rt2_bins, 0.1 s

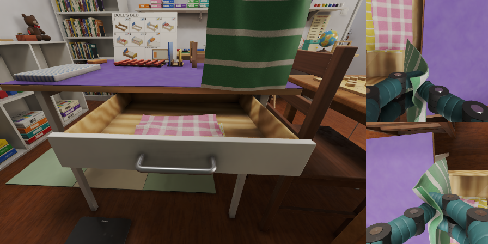R 618 -236 1069, 29 0 -96, -96 0 -29, 0, tips 0 1 144, 12 7 148, -12 9 144. L 613 -57 1069, 28 1 -96, 96 1 28, 0, tips 0 -2 143, 12 -10 145, -12 -11 145. Base. Head 3 29. Camera 184 4 917, 88 4 -48, 5 -100 0

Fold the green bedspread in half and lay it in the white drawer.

0 124 136 131 128 131 128 255 128 128 128 128 128 128 128 128 128 124 136 130 128 131 128 255 128 128 128 128 128 128 128 128 128 128 128 128 128 128
